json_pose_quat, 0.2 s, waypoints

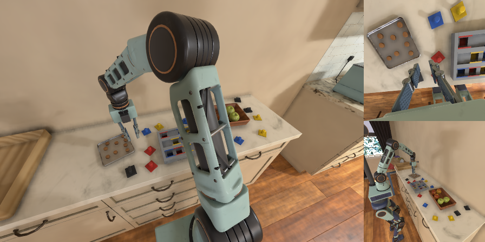R 488 208 136, -1 0 -100, 16 -99 0, 30. Base. Camera -1 110 637, 70 -22 -68, -30 -95 0
{"arm": {"position": [0.488, 0.208, 0.136], "rotation": [0.001, 0.997, 0.080, -0.003], "gripper": 0.030}, "base": [0.000, 0.000, 0.000]}

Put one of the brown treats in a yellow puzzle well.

{"arm": {"position": [0.501, 0.248, 0.100], "rotation": [-0.001, 0.993, 0.115, 0.003]}}
